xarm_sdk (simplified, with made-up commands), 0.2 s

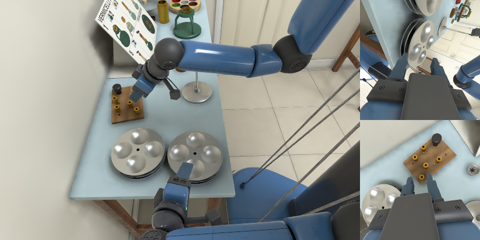R 590 -231 943, 57 -21 -80, -34 -94 0, 33. L 433 49 907, -21 -82 -53, -13 -51 85, 56. Base. Camera 414 275 1442, 5 -61 -79, -100 0 -6
right.set_servo_cartesian([590.0, -230.9, 942.8, 179.9, -37.1, -20.0])
right.set_gripper_position(294)
left.set_servo_cartesian([432.8, 49.1, 907.4, 122.0, 0.3, -14.5])
left.set_gripper_position(507)
base.move(0.0, 0.0, 0.0)

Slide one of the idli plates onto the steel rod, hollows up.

right.set_servo_cartesian([589.9, -230.9, 943.0, 179.8, -37.1, -20.0])
left.set_servo_cartesian([431.2, 44.3, 896.1, 122.0, 0.3, -14.5])
base.move(0.0, -0.2, 0.0)
